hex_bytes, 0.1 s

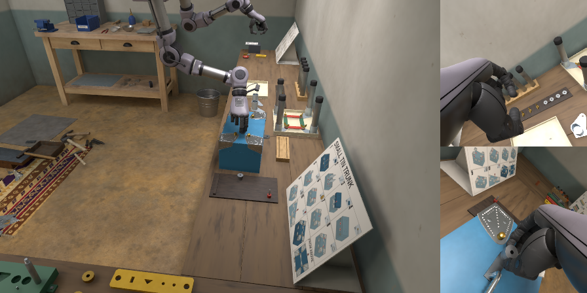R 100 652 1138, 0 100 1, 2 1 -100, 15, tips 13 29 124, 22 60 125, 5 59 125, -12 43 56, -28 40 51. L 225 420 1834, 5 100 0, -100 5 6, 7, tips 15 -31 108, 22 -62 109, 5 -43 74, -11 -40 66, -27 -38 59. Base. Camera 1623, 0 55 84, 100 0 0

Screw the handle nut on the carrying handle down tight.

8007FB8018027FF89CFEC800800800800800800800800800800800800800800800800800800800800800EC5800800800800800800800800800800800800800800800800800800
